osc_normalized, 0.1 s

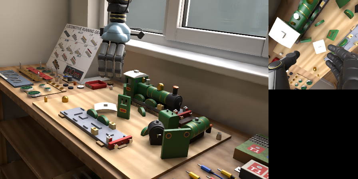R 674 138 162, -1 -3 -100, -66 -75 3, 92, tips 0 -57 176, 30 55 178, 0 58 178, -30 57 178. Camera 260 -745 397, 47 83 -30, 88 -47 7

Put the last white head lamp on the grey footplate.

[0.030, 0.072, 0.001, -0.003, 0.002, 0.053, -0.04, 0.000, 0.016, 0.000, 0.000, -0.011, 0.000, 0.000, -0.014, 0.000, 0.000, -0.017, 0.000]
